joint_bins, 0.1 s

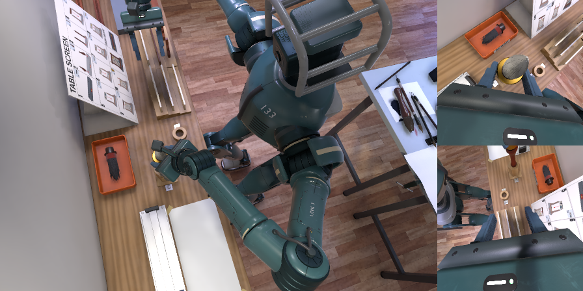R joints 125 73 -100 108 -43 84 -49, 380 -234 276, 0 61 -79, 100 -1 -1, 61. L joints 133 42 -124 127 -87 36 33, 422 60 181, 39 -48 -79, -78 -62 0, 51. Torso joints 304. Base. Camera 423 352 986, -20 -32 -92, -95 30 10

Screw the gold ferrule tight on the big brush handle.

128 128 128 128 128 128 128 141 116 133 139 119 152 136 80 95 128 128 128 128
